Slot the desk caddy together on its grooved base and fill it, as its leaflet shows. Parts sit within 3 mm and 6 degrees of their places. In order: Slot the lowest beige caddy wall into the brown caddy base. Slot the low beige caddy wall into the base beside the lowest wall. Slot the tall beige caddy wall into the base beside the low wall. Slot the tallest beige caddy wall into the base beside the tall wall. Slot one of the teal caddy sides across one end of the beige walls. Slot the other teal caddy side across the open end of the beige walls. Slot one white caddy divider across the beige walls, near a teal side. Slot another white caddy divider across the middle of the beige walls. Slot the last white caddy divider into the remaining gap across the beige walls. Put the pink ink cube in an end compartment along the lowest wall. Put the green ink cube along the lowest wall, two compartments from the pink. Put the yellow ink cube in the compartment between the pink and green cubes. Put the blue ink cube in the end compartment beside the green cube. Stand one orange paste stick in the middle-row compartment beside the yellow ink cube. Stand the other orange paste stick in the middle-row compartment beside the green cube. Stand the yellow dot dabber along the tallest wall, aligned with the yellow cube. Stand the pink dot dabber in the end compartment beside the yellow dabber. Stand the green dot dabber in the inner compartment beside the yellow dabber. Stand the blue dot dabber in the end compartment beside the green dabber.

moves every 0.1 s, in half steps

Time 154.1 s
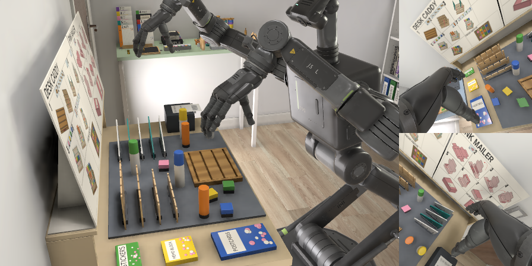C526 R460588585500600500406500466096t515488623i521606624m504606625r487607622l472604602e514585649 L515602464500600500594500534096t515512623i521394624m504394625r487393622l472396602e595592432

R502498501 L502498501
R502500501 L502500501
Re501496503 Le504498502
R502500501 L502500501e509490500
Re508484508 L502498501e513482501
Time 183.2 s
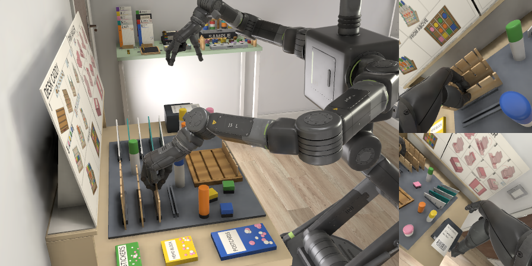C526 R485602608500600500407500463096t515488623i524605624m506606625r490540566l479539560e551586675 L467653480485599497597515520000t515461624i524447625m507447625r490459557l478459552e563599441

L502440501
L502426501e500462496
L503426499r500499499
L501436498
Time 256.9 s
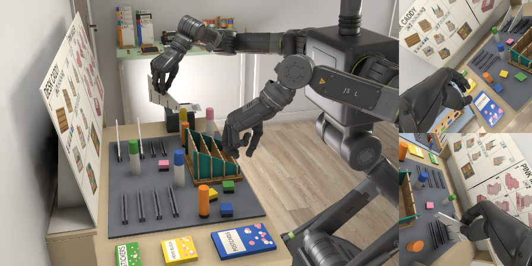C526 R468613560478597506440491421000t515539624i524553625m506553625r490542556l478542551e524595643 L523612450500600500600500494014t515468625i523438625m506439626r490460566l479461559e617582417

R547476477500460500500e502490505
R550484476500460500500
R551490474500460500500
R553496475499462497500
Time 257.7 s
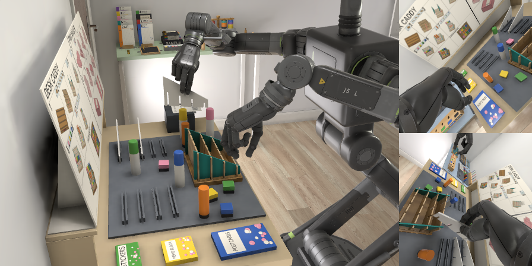C526 R488609548478597494490492401000t515539624i524553625m506553625r490542556l478542551e523596642 L522612450500600500600500494014t515468625i523438625m506439626r490460566l479461559e617582417

R562504468498462499500
R568510464498460499500
R565520467500466500500
R551530474500474500500
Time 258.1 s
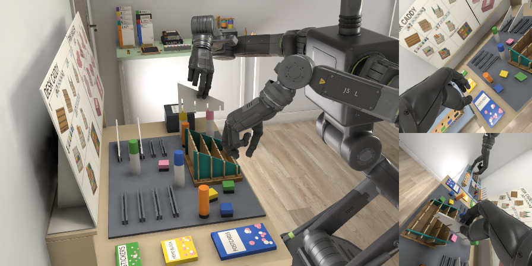C526 R501612541480597488516491402000t515539624i524553625m506553625r490542556l478542551e522598638 L522612450500600500600500494014t515468625i523438625m506439626r490460566l479461559e617582417

R533534484501486498500
R516528494
R506528501
R501536503e506514511
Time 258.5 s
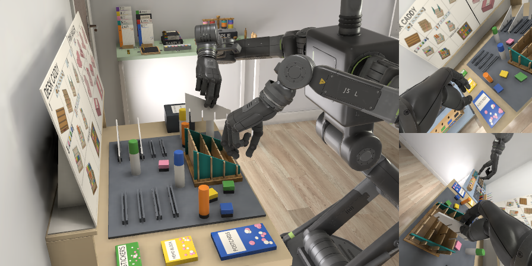C526 R505618538482598488522492403000t515539624i524553625m506553625r490542556l478542551e522602637 L522612450500600500600500494014t515468625i523438625m506439626r490460566l479461559e617582417

R501540503
R501534503
R501522503
hold
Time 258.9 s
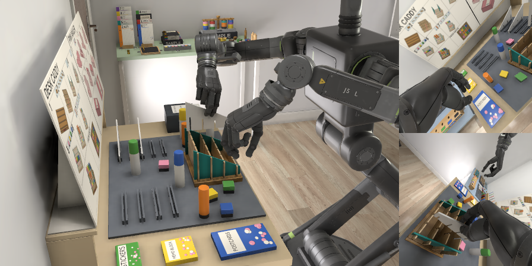C526 R505625538482598488522492403000t515539624i524553625m506553625r490542556l478542551e523605638 L522612450500600500600500494014t515468625i523438625m506439626r490460566l479461559e617582417

hold
R503498503r500501499l500500499
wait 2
R500500500499498502500
R500504500499494502500
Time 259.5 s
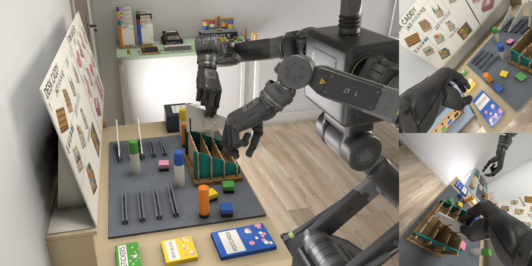C526 R505626538482597487522492403000t515539624i524553625m506553625r490543555l478542551e523605638 L523612450500600500600500494014t515468625i523438625m506439626r490460566l479461559e617582417

R500506500t501515494
R501506503
R501508503
R503514503
